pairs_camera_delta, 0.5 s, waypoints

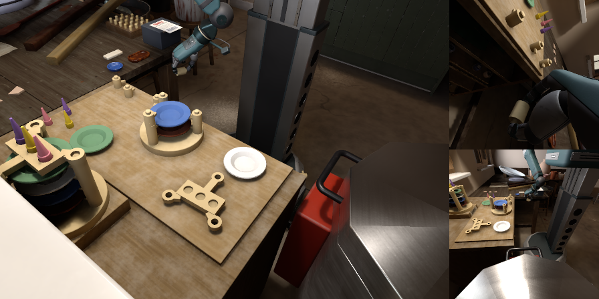R -151 -284 1057, -23 41 88, -88 30 -37, 20, tips 14 22 124, 15 69 125, 6 44 64. Camera 1294, 5 -72 -70

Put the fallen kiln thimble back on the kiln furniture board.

position x=-78 y=-18 z=-110 rotation rx=+5.3 ry=-13.7 rz=-8.6 grip=-15 thumb thumb_x=+1 thumb_y=+7 thumb_z=-1 index index_x=+0 index_y=-6 index_z=-1 middle middle_x=+0 middle_y=+0 middle_z=+0
